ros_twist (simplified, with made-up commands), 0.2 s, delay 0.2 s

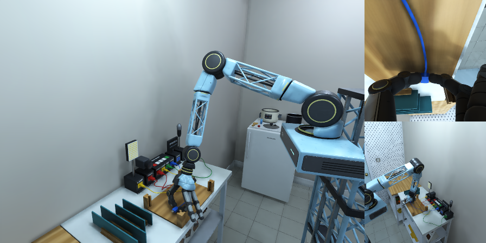R 634 148 24, 14 40 -90, -90 43 5, 14, tips 0 -20 157, 30 126 156, 0 17 159, -30 123 158. Camera 382 920 710, 27 -92 -28, -96 -29 1

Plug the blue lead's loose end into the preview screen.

twist: {linear: {x: -0.022, y: -0.116, z: 0.161}, angular: {x: -0.06, y: 0.06, z: -0.25}}
gripper: {position: 0.000}
thumb: {thumb_x: 0.000, thumb_y: 0.000, thumb_z: 0.000}
index: {index_x: 0.000, index_y: 0.000, index_z: 0.000}
middle: {middle_x: 0.000, middle_y: 0.000, middle_z: 0.000}
ring: {ring_x: 0.000, ring_y: 0.000, ring_z: 0.000}
